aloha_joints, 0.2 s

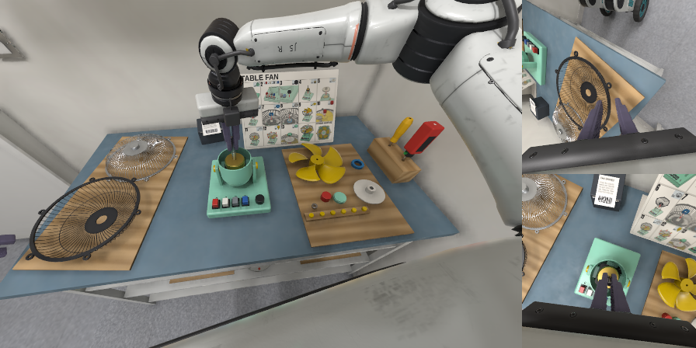R joints 108 16 -105 82 -82 76 62, 548 -45 199, 21 2 -98, 5 -100 -1, 8. L joints 100 81 -119 61 135 -72 -3, 445 549 99, 27 -47 -84, -41 73 -54, 29. Torso joints 390. Base. Head -15 50. Camera 143 -20 535, 62 -17 -76, -27 -96 0
[1.743, 1.417, -2.080, 1.070, 2.364, -1.259, -0.048, 0.23, 1.884, 0.275, -1.840, 1.428, -1.427, 1.327, 1.080, 0.06, 0.390, 0.000, 0.000, 0.000, -0.270, 0.869]

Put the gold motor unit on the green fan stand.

[1.742, 1.414, -2.081, 1.069, 2.364, -1.259, -0.046, 0.23, 1.884, 0.285, -1.846, 1.429, -1.448, 1.318, 1.074, 0.00, 0.390, 0.000, 0.000, 0.000, -0.268, 0.868]
